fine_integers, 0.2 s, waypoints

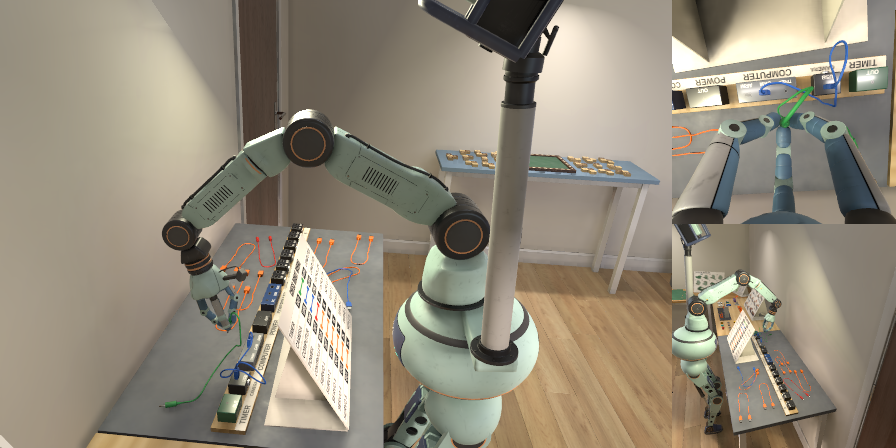R 504 52 133, -34 0 -94, 56 80 -21, 7, tips 0 -12 147, 10 8 147, -8 4 145. Base. Camera 190 1021 843, 6 -91 -41, -100 -8 4
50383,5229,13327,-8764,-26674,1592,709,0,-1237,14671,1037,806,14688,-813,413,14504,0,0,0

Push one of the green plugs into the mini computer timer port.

50409,5219,13296,-8698,-26703,1515,0,0,-620,14359,304,33,14280,-329,292,14310,-2,-6,-1
